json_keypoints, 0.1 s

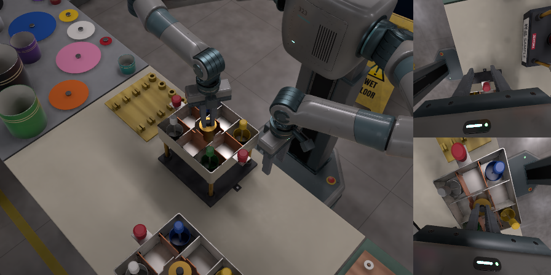R 520 -81 1047, 0 0 -100, -86 51 0, 16. L 518 180 1098, 0 0 -100, 100 -1 0, 50. Base. Camera 1089 481 2111, -40 -40 -82, -71 70 1
{"right": {"points": [520.1, -80.3, 1167.0, 535.4, -89.8, 1047.0, 504.1, -71.2, 1047.0]}, "left": {"points": [518.4, 180.4, 1218.3, 553.1, 180.2, 1098.1, 482.8, 180.8, 1098.4]}, "base": [0.0, 0.0, 0.000]}

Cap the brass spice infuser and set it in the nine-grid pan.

{"right": {"points": [520.6, -80.4, 1165.5, 531.8, -87.5, 1045.4, 507.6, -73.1, 1045.6]}, "left": {"points": [518.6, 181.2, 1221.6, 553.6, 181.4, 1101.6, 483.3, 182.0, 1101.7]}, "base": [-0.1, 0.0, 0.000]}
